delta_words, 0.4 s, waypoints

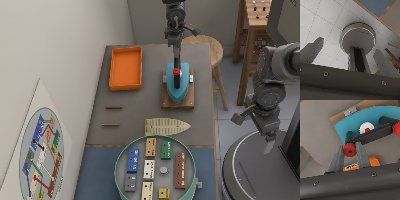R 15 1004 1043, 0 100 0, -25 0 -97, 26. L 225 878 554, 0 100 0, -27 0 96, 110. Base. Camera 1930, -8 78 62, 100 10 0

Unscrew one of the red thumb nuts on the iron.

R away 1 cw 3 open 11 L right 0 B500500500
